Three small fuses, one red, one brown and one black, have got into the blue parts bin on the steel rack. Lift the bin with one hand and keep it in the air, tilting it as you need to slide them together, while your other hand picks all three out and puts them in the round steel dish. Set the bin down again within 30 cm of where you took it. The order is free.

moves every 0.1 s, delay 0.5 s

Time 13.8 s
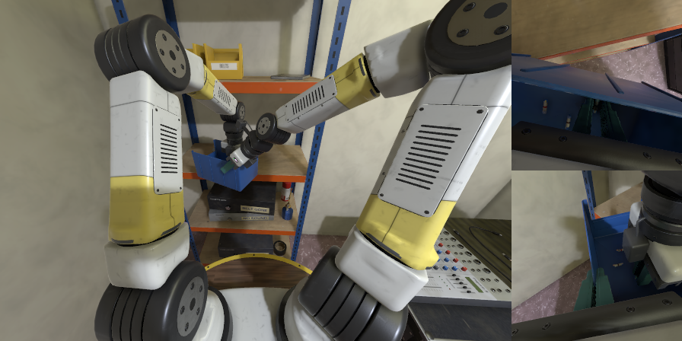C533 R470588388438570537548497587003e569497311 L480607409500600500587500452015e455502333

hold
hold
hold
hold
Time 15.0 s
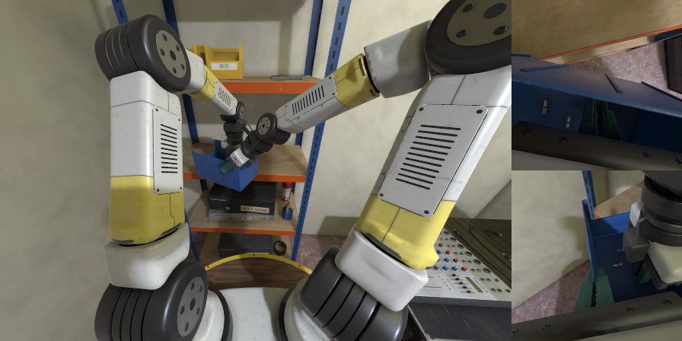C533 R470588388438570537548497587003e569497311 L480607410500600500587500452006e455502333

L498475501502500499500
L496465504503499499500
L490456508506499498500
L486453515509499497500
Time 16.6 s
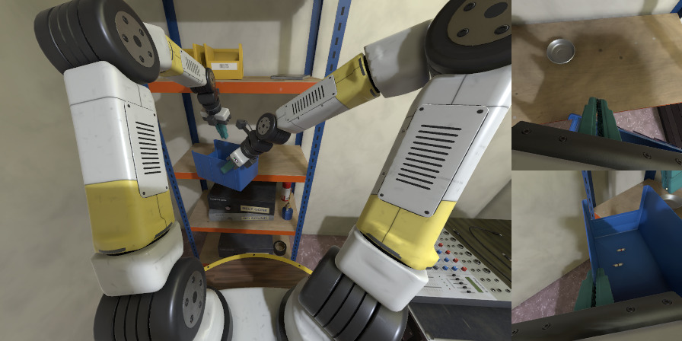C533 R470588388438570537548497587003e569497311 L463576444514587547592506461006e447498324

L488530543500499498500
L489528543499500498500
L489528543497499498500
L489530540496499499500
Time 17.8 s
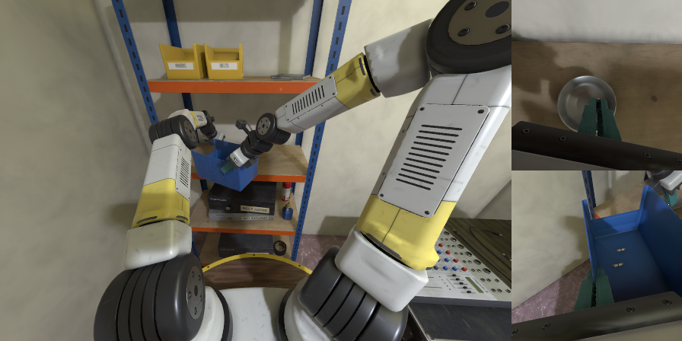C532 R467586389439570537549497587003e565495311 L446615496520582554594500466006e438546371

hold
hold
L501498498
hold
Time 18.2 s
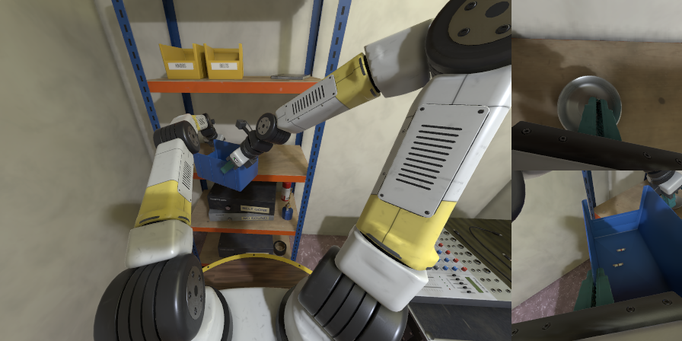C532 R467586389439570537549497587003e565495311 L446617498519582554594500466006e438551373

hold
hold
L500499499500500500510
L500499498500500500508
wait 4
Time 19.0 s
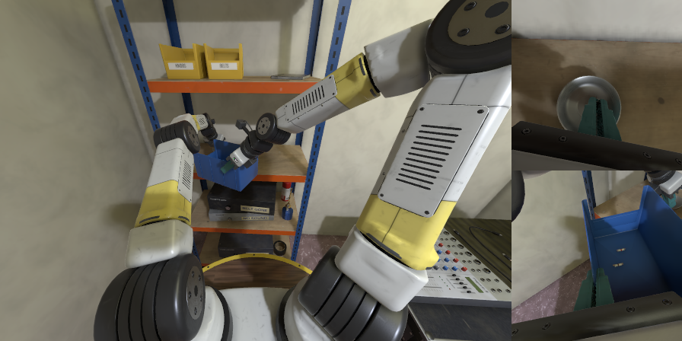C532 R467586389439570537549497587003e565495311 L446617498519582554594500466006e438551373

hold
hold
hold
hold
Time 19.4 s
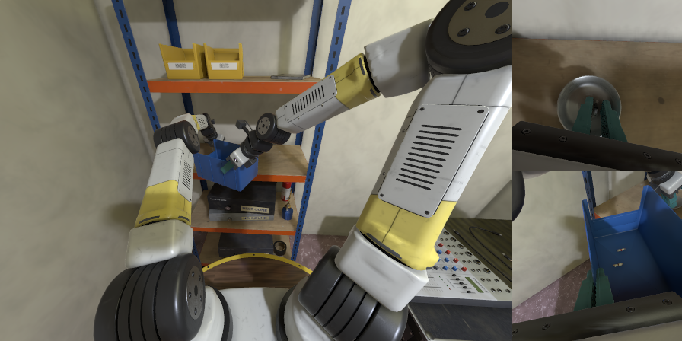C532 R467586389439570537549497587003e565495311 L446617498519582554594500466014e438551373

L501494497500500500510
L501488494
L502479487501500500500
L503473480502500500500
L504467470504500500500
L506467462505500501500
L507468458505500501500
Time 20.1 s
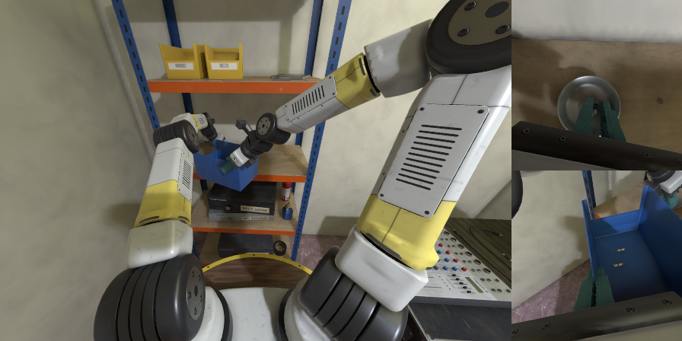C532 R467587389439570537549497587003e565495311 L446616497519582554594500466014e438550373

L507471456504500501500
L507470456
L507468457
L508467459497501501500
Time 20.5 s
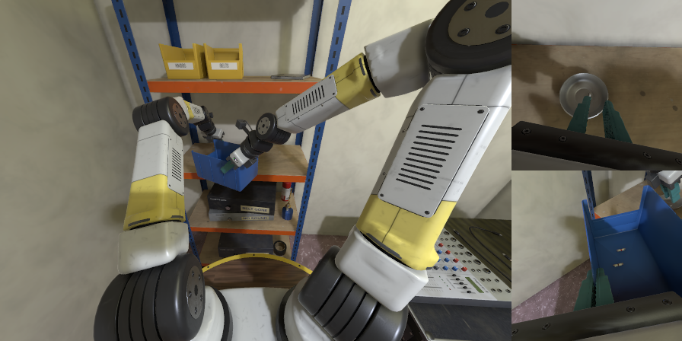C532 R467586389439570537549497587003e565495311 L448602485519579559594503467024e435526359

L507466460494502502500
L507466459490503503500
L506468457487504504500
L505477456485504504500
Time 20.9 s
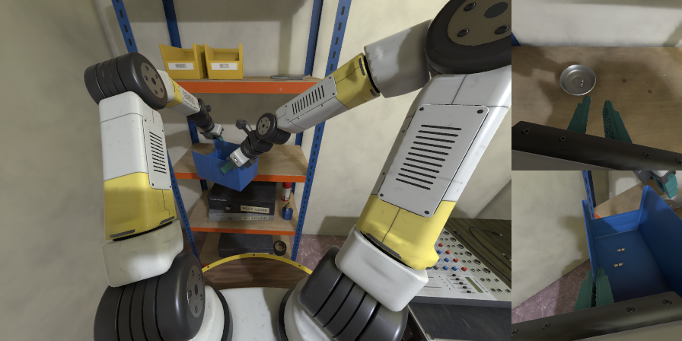C532 R467586390439570537549497587003e565495312 L450590469518576562594505467024e435511345

L505487457483504505500
L504501459482504506500
L503513461482504506500
L503525464482504507500
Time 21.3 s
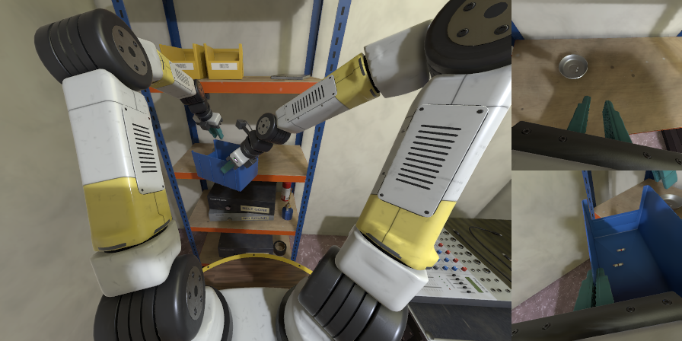C532 R467586390439570537549497587003e565495312 L453574449517584552593505463024e438498327

L504533467482504507500
L504540471484503506500
L504544475486502505500
L502542482490502504500
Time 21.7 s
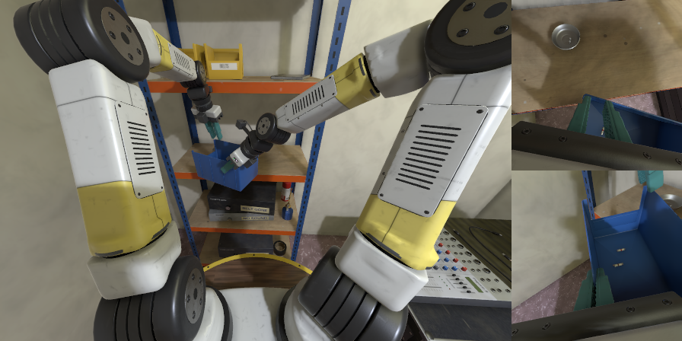C533 R470588388438570537548497587003e569497311 L457575430511595529590502457024e444498322

L502537489494501503500
L501525495
L501514498
L500506498
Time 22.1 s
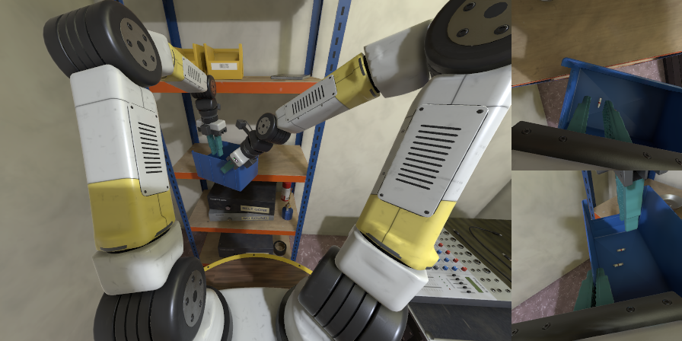C533 R470588388438570537548497587003e569497311 L458589418504600508588500453024e446499327

L500502499
hold
hold
hold
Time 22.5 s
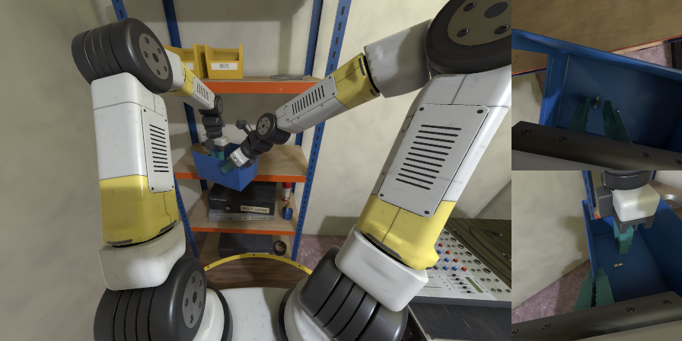C533 R470588388438570537548497587003e569497311 L459603415500600500588500452024e447503333

hold
L501503501500501500497
L502506502
L501506502500500500500
L501503501
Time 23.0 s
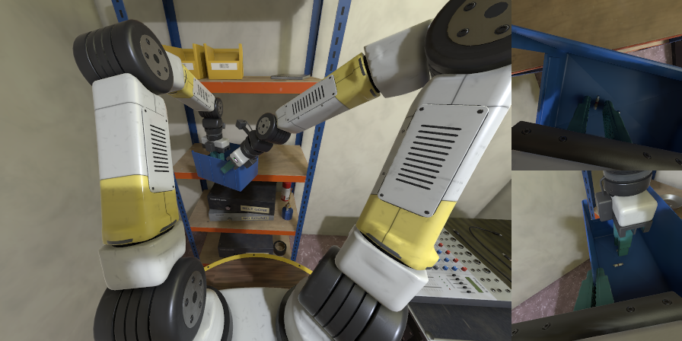C533 R470588388438570537548497587003e569497311 L459605415500600500588500452024e447503333

L500501500500500500497
L500500499
L500500499500500500497
hold
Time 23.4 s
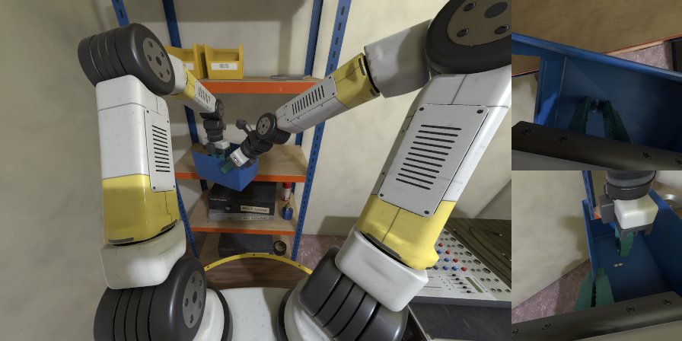C533 R470588388438570537548497587003e569497311 L459607416500600500587500451021e448504335

L500499499501500500497
hold
L500499498500500500497
hold
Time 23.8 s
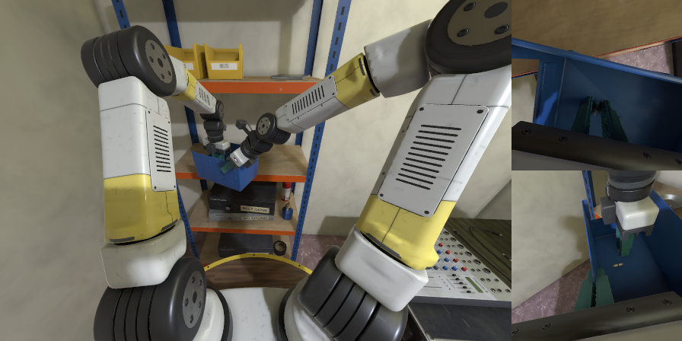C533 R470588388438570537548497587003e569497311 L459607416500600500587500451015e448504335

L500500499500500500497
hold
hold
hold
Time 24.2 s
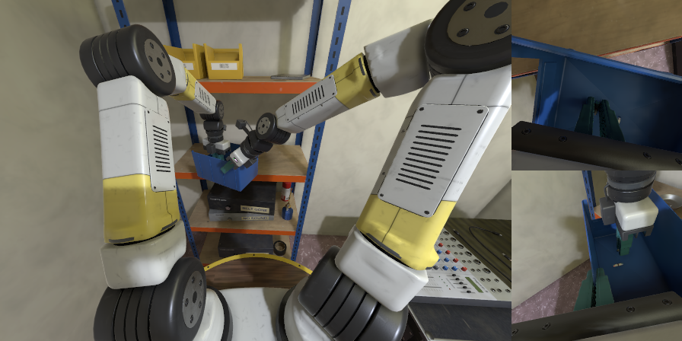C533 R470588388438570537548497587003e569497311 L459607416500600500587500451007e448504335

hold
L500500500500500500506
hold
hold
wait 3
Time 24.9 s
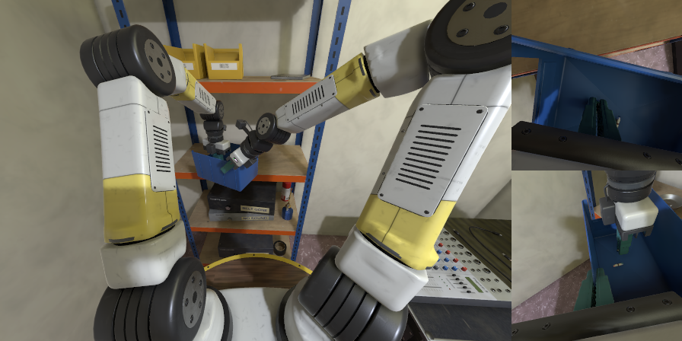C533 R470588388438570537548497587003e569497311 L459607416500600500587500451005e448504335

L500494499
L499487499
L499475501502499500500
L498465505504499499500
L495457512508499497500
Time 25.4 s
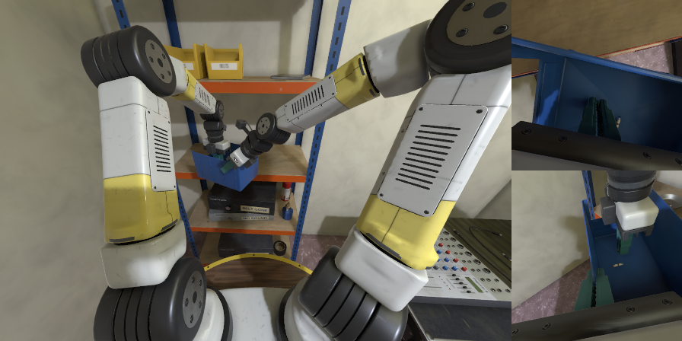C533 R470588388438570537548497587003e569497311 L459607416500600500587500451006e448504335

L492454519511498496500
L490456525514497495500
L490461529517496495500
L490468532518496494500
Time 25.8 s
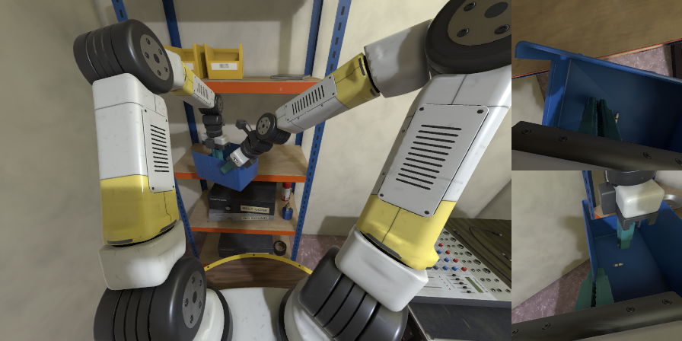C533 R470588388438570537548497587003e569497311 L459600417501600502588501452006e448503333

L492476534518496494500
L492488538518496495500
L493500540518496495500
L494514541517496495500
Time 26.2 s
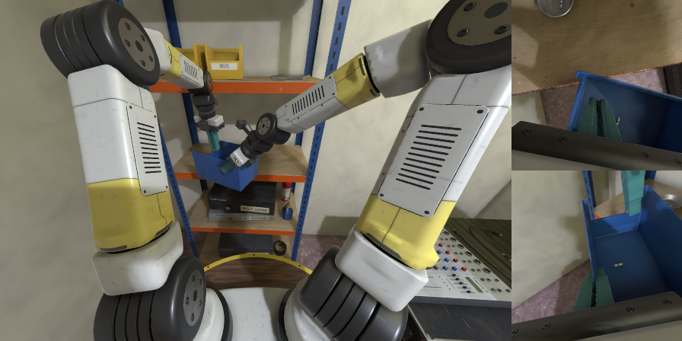C533 R470588388438570537548497587003e569497311 L455579428507597523590504457006e445499325

L494525542515497495500
L494532542512498496500
L493535540508498497500
L494535539504498498500
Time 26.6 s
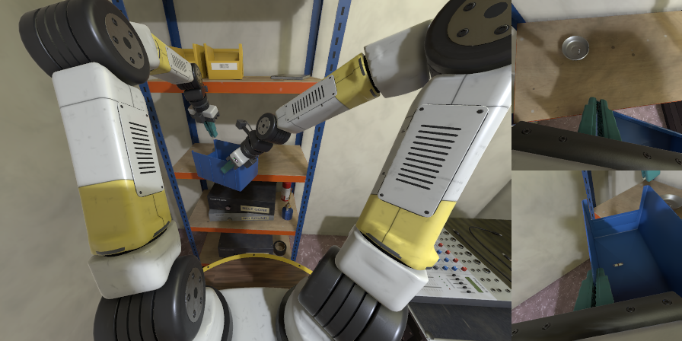C532 R467586390439570537549497587003e565495312 L449571444513588545592506462006e439497325

L494535540501499498500
L494533541498500498500
L494531541496501499500
L494531540495501499500
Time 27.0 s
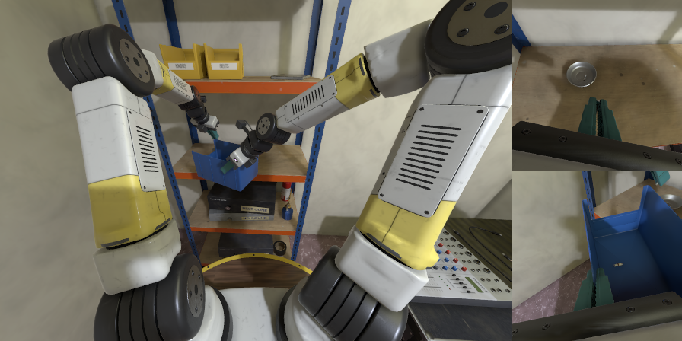C532 R467586390439570537549497587003e565495312 L447583463516577562594507467006e435503334

L494532538494501499500
L495531530496501500500
L496529522498500500500
L497521514
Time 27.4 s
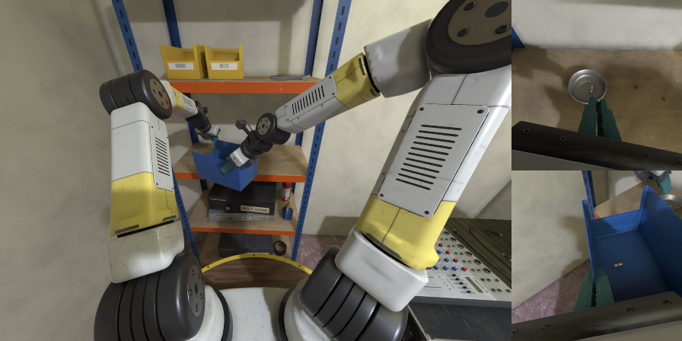C532 R467586390439570537549497587003e565495311 L444597481518577561594504467006e433518352

L499515506500500500500
L499506501
hold
hold
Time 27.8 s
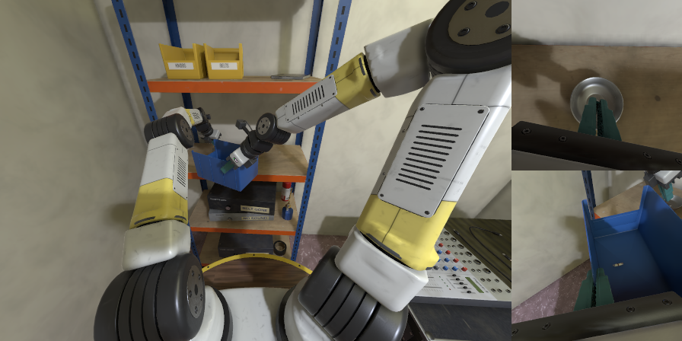C532 R467586389439570537549497587003e565495311 L441613497520582554594500466006e436551372

L500500498500500500510
L500500498500500500508
hold
hold
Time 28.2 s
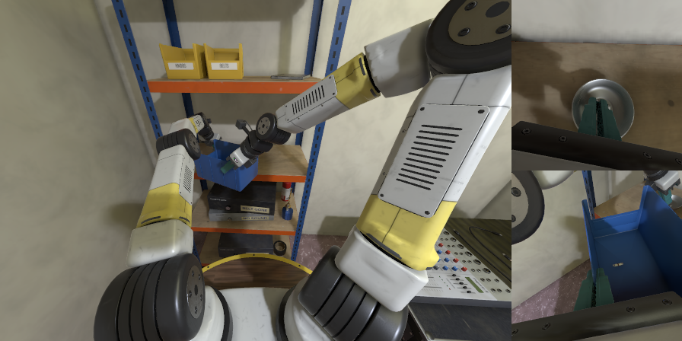C532 R467586389439570537549497587003e565495311 L441617500520582554594500466006e437557375

hold
hold
hold
hold
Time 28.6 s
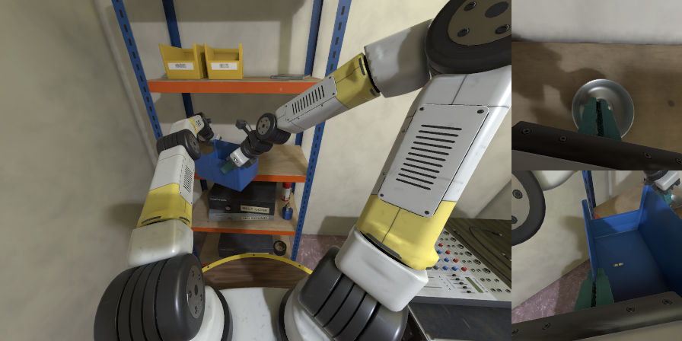C532 R467586389439570537549497587003e565495311 L441617500520582554594500466014e437558375

L501498497
hold
L501498497
hold
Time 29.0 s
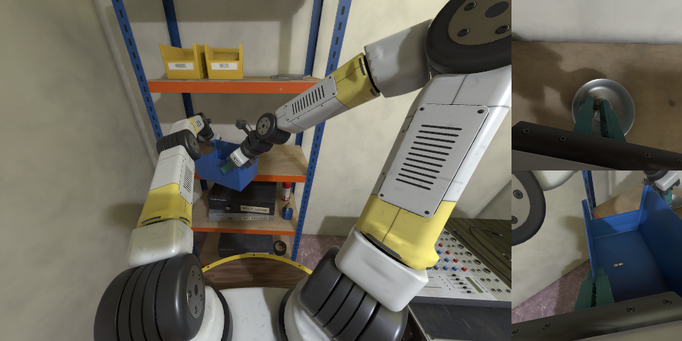C532 R467586389439570537549497587003e565495311 L441617500520582554594500466014e437558375

hold
L501494496500500500510
L502487492
L504477485501500501500
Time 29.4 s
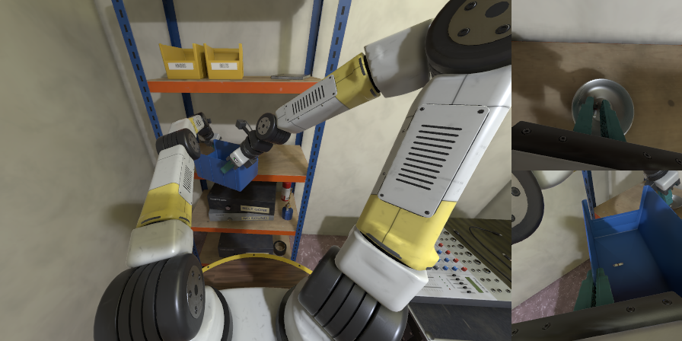C532 R467586389439570537549497587003e565495311 L441617500520582554594500466014e437557375

L506470477503499501500
L509467468504499501500
L511469461505499501500
L513471456505499501500
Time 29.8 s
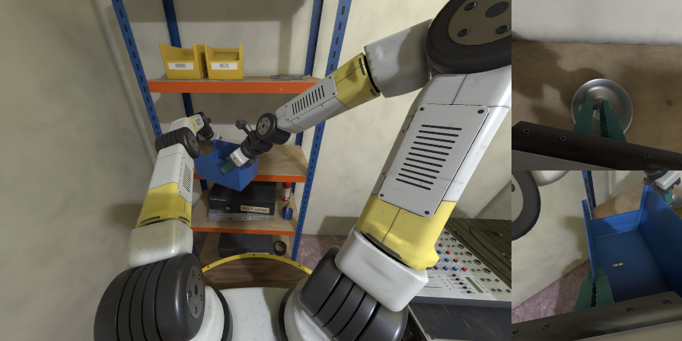C532 R467587389439570537549497587003e565495311 L441614498520582554594500466017e437553373

L514472453504500501500
L514471454501500501500
L513470455499500502500
L514468456496501503500
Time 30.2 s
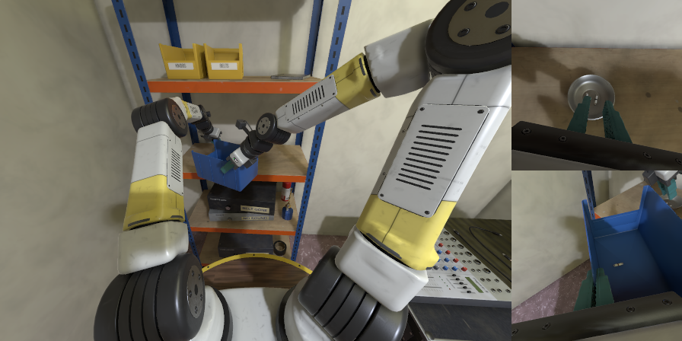C532 R467586389439570537549497587003e565495311 L444603488518579558594503467024e435534364

L514466457493502503500
L513466456489503503500
L513469455486503503500
L513477454483503504500
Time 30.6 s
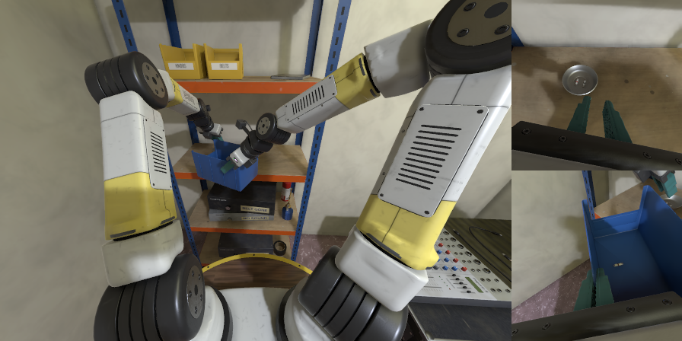C532 R467586390439570537549497587003e565495312 L450588467516576563595507468024e436507340

L512487453481504505500
L511500454481504506500
L510512455481504506500
L509523456481504507500
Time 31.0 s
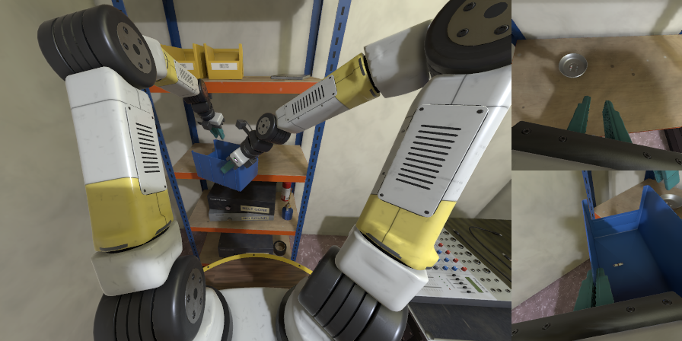C533 R470588388438570537548497587003e569497311 L458575446513585552593507465024e444499325

L508531457481504507500
L508538460482504506500
L507542464484503505500
L504542473488502504500
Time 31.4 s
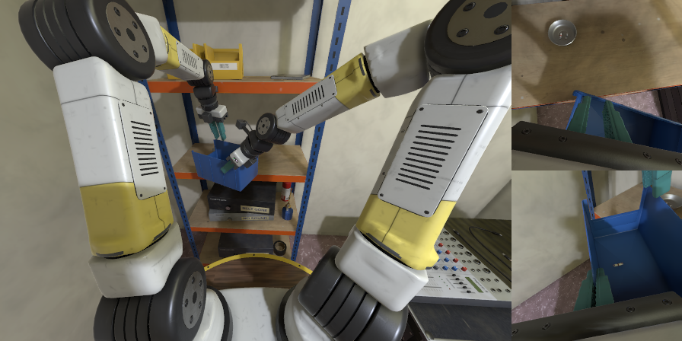C533 R470588388438570537548497587003e569497311 L462573429509595530591505459024e447497321

L502538482493501503500
L501528490496501501500
L500517495
L500508498500500500500
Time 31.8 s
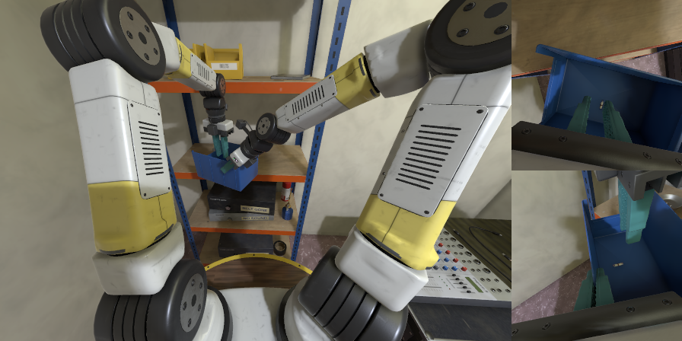C533 R470588388438570537548497587003e569497311 L466590410500600502588501453024e450498325

L500502499
hold
hold
hold
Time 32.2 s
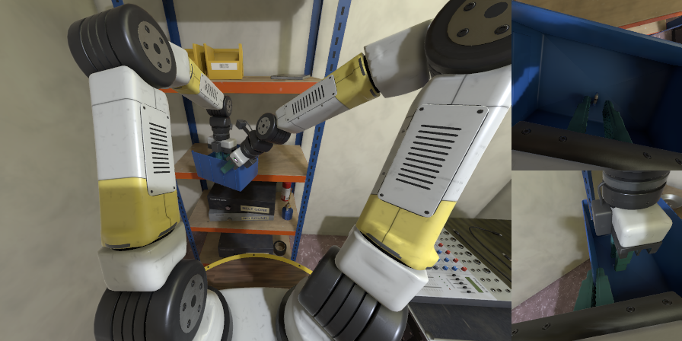C533 R470588388438570537548497587003e569497311 L466603405497600494587500451024e451500329

hold
L500500500
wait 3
L499503500500500500497
L499507500
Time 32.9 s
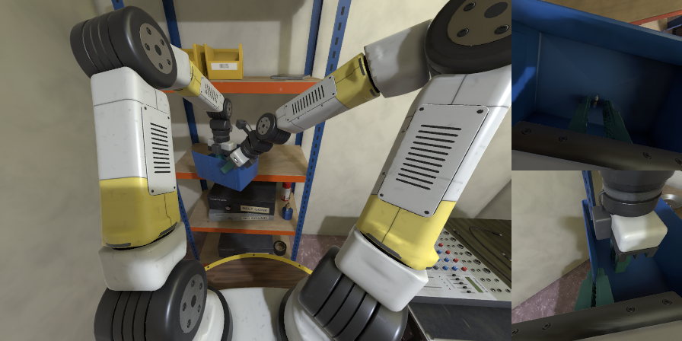C533 R470588388438570537548497587003e569497311 L466604405497600494587500452024e451500329

L499507500
L500504500
L500501500500500500497
hold
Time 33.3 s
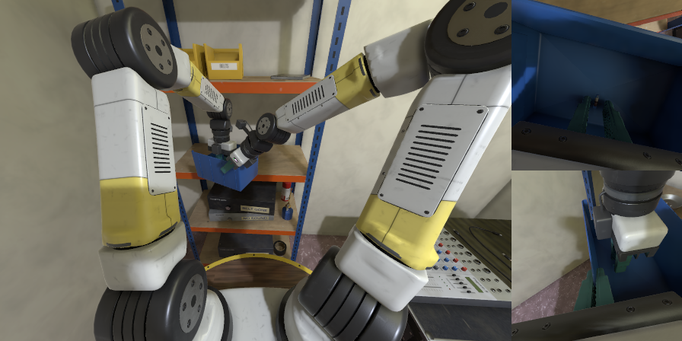C533 R470588388438570537548497587003e569497311 L466604405497600494587500452024e451500330

L500500499500500500497
hold
L500499499500500500497
hold
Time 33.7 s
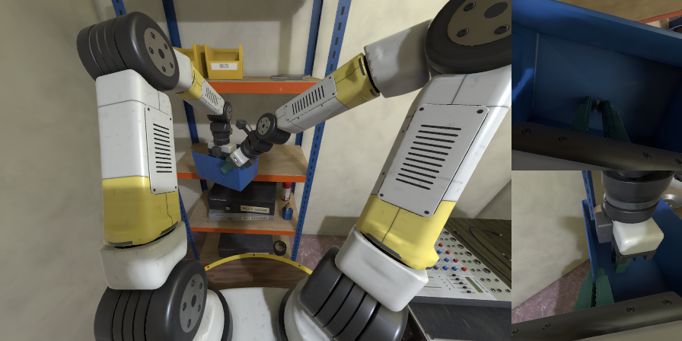C533 R470588388438570537548497587003e569497311 L466607406497600494587500452018e451501331

L500500499501500500497
hold
L500499499500500500497
L500499499
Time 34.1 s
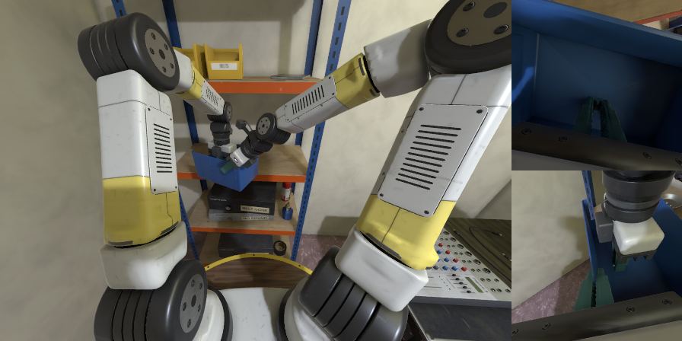C533 R470588388438570537548497587003e569497311 L466607406497600494587500452011e451501331

hold
L500499499
L500494499
L500487500501500500506
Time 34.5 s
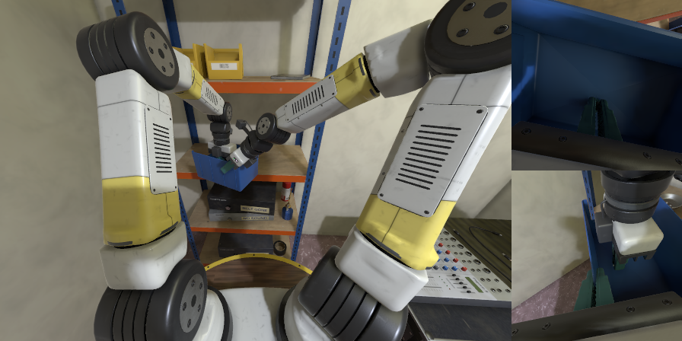C533 R470588388438570537548497587003e569497311 L466607406497600494587500452006e451501331

L500475504502500500500
L500464509504499499500
L498457517507498497500
L496454525511498496500
L494457532514498495500
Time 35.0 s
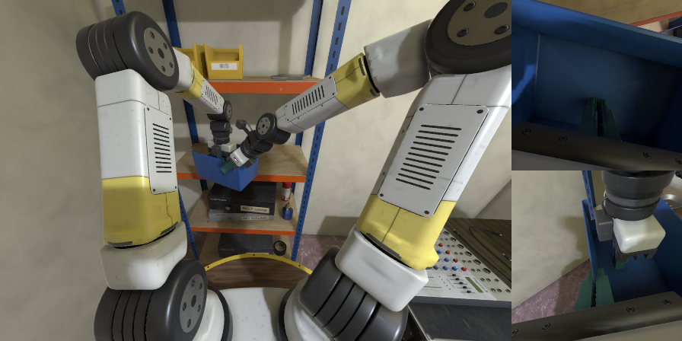C533 R470588388438570537548497587003e569497311 L466605406497600494588500452005e451501331

L493461538517497495500
L493469541518496494500
L493477542519496494500
L492490543519497495500
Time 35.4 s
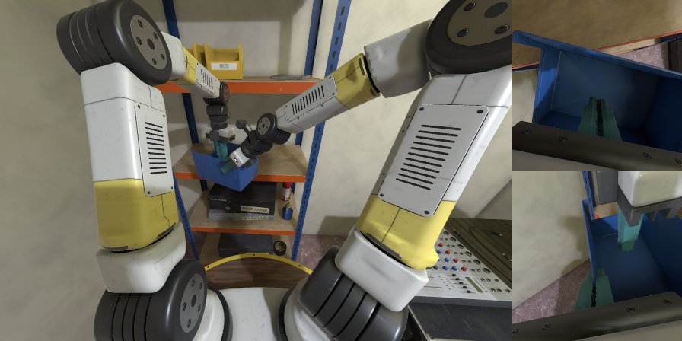C533 R470588388438570537548497587003e569497311 L465587414501600505589502454006e450498325

L491502544519497495500
L491517544517497495500
L490528543515497495500
L489533542513497496500
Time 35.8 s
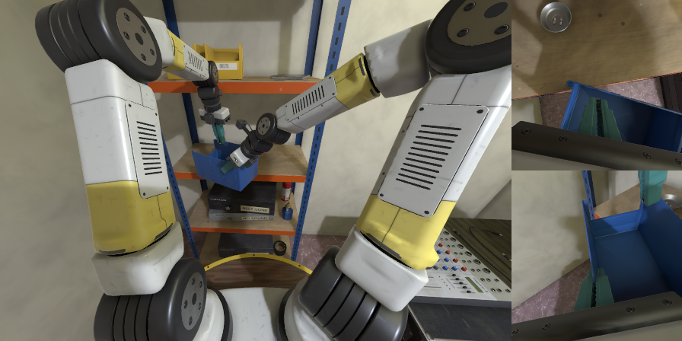C533 R470588388438570537548497587003e569497311 L462573432508595530591505459006e447497323

L489535541510498497500
L489535541507499497500
L488533542503499497500
L487530543500499497500
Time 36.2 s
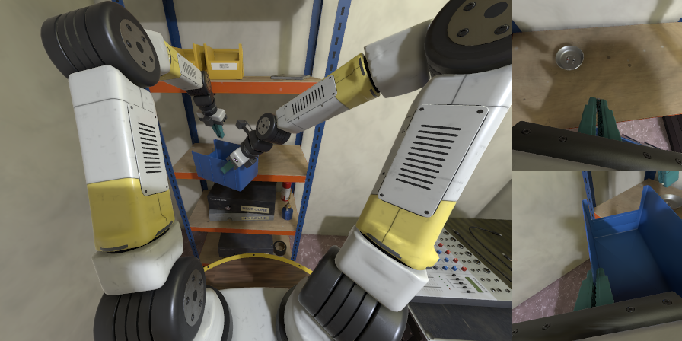C533 R470588388438570537548497587003e569497311 L458579451513584553593508465006e444501329

L488529543498500498500
L489529543496501498500
L490530541495501498500
L491531533496500499500
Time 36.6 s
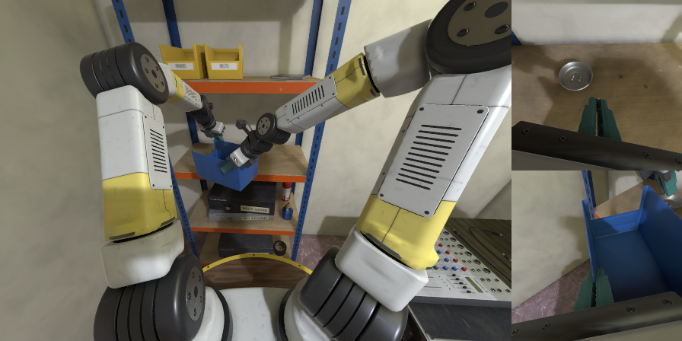C533 R470588388438570537548497587003e569497311 L453594470515578561594507468006e440513344

L494529524498500500500
L497521514
L498514506
L499505501
